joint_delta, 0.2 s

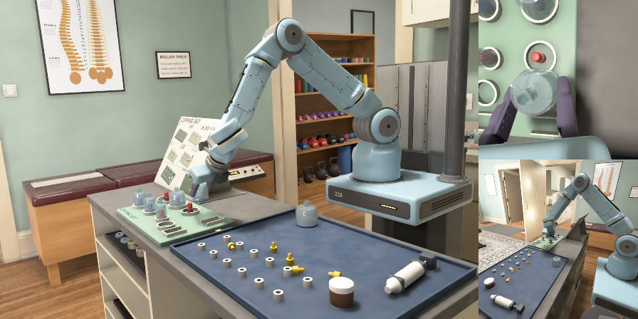R joints 19 44 15 104 -85 53 -66, 585 -188 91, 10 -56 -82, -98 -17 0, 44. Torso joints 519. Base. Camera 1108 762 373, -55 -81 -18, -82 57 -6

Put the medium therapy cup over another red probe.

R535529500457491485471497 T501 B500500500
